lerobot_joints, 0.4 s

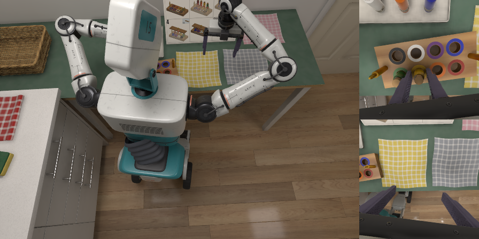R joints 143 58 -108 107 -55 108 -129, 356 -285 217, 0 0 -100, 0 -100 0, 128. L joints 113 28 -97 122 109 -83 109, 321 72 47, 0 1 -100, 30 -95 0, 39. Torso joints 205. Base. Camera -346 -195 1002, 40 6 -92, 12 -99 -2
{"right_j1.pos": 142.7, "right_j2.pos": 57.7, "right_j3.pos": -107.5, "right_j4.pos": 107.0, "right_j5.pos": -55.2, "right_j6.pos": 108.2, "right_j7.pos": -129.3, "right_grip.pos": 100, "left_j1.pos": 113.1, "left_j2.pos": 28.1, "left_j3.pos": -97.3, "left_j4.pos": 122.4, "left_j5.pos": 109.2, "left_j6.pos": -82.9, "left_j7.pos": 109.3, "left_grip.pos": 31, "t1.pos": 204.7, "forward.pos": 0.0, "left.pos": 0.0, "turn_left.pos": 0.0}

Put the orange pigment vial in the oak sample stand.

{"right_j1.pos": 142.7, "right_j2.pos": 57.7, "right_j3.pos": -107.5, "right_j4.pos": 107.1, "right_j5.pos": -55.2, "right_j6.pos": 108.2, "right_j7.pos": -129.3, "right_grip.pos": 100, "left_j1.pos": 114.4, "left_j2.pos": 28.2, "left_j3.pos": -95.6, "left_j4.pos": 121.5, "left_j5.pos": 111.5, "left_j6.pos": -84.5, "left_j7.pos": 108.6, "left_grip.pos": 31, "t1.pos": 204.8, "forward.pos": -0.1, "left.pos": 0.0, "turn_left.pos": 0.0}
